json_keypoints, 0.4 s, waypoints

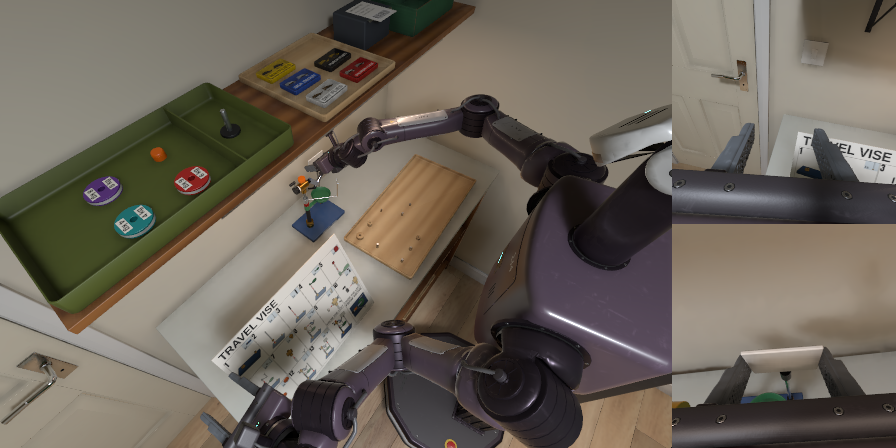R 738 -255 232, 77 -16 -62, -20 -98 0, 69. L 484 438 377, 94 -1 -35, -1 -100 -1, 60. Base. Camera 254 392 988, 32 -49 -81, -87 -49 -5
{"right": {"points": [646.1, -235.7, 306.5, 747.3, -211.1, 232.3, 729.5, -298.1, 232.2]}, "left": {"points": [371.5, 438.8, 419.2, 483.4, 397.9, 376.5, 484.1, 478.3, 377.0]}, "base": [0.0, 0.0, 0.000]}

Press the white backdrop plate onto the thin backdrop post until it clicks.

{"right": {"points": [644.9, -235.6, 308.0, 748.3, -198.3, 233.5, 725.5, -309.7, 232.9]}, "left": {"points": [370.0, 439.3, 419.4, 482.0, 398.4, 376.8, 482.6, 478.8, 377.2]}, "base": [-0.1, 0.0, 0.000]}
